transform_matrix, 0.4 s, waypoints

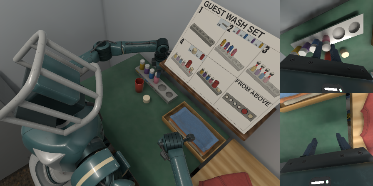R 328 -274 122, 17 0 -99, 0 -100 0, 64. L 608 125 107, 0 0 -100, -58 -82 0, 27. Base. Camera 41 -383 939, 38 45 -81, 79 -61 4
right matrix: 0.986 0.001 0.168 0.328 0.001 -1.000 0.004 -0.274 0.168 -0.004 -0.986 0.122; gripper: 0.064
left matrix: 0.816 -0.579 0.001 0.608 -0.579 -0.816 -0.003 0.125 0.003 0.002 -1.000 0.107; gripper: 0.027
base: 0.000 0.000 0.000

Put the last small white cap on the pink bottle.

left matrix: 0.810 -0.586 0.005 0.606 -0.586 -0.810 -0.002 0.126 0.005 -0.001 -1.000 0.103; gripper: 0.001
